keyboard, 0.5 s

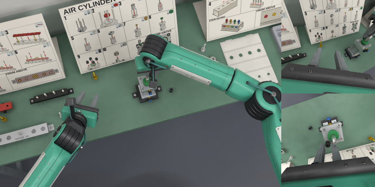R 34 1222 460, -1 100 0, -98 -1 -18, 19. L -181 1182 357, 18 57 80, 97 1 -23, 38. Camera 1373, 0 95 30, 100 0 0

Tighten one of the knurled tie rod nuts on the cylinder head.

R> d1 f2 q22 x18
